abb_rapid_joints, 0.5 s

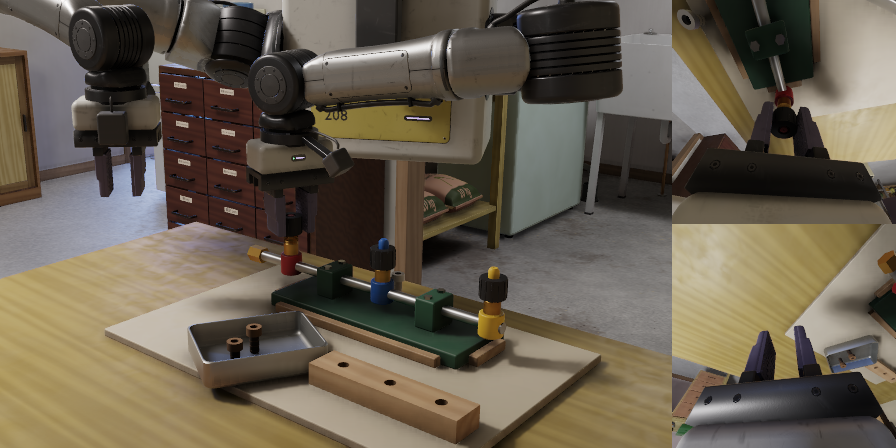R joints 125 54 -124 126 -77 75 -135, 411 -251 156, 0 0 -100, -33 95 0, 26. L joints 97 8 -97 116 -86 81 146, 349 -58 104, 0 0 -100, 64 -77 0, 27. Torso joints 564. Base. Camera 1335 248 417, -93 -23 -29, -24 97 0
T_ROB_R: MoveAbsJ [124.8,54.3,-123.9,126.4,-76.6,75.3,-134.5], vmax, fine, tool0;
T_ROB_R: g_MoveTo 26.4;
T_ROB_L: MoveAbsJ [97.0,8.5,-97.4,116.0,-86.3,81.3,146.5], vmax, fine, tool0;
T_ROB_L: g_MoveTo 27.3;
Set_torso [564.5];
Set_base [0.0,0.0,0.0];

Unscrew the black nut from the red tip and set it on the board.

T_ROB_R: MoveAbsJ [123.5,46.5,-121.1,129.5,-75.7,72.1,-126.9], vmax, fine, tool0;
T_ROB_L: MoveAbsJ [100.4,12.5,-93.2,115.6,-81.1,84.8,137.7], vmax, fine, tool0;
T_ROB_L: g_MoveTo 0.0;
Set_base [0.1,-0.1,0.0];
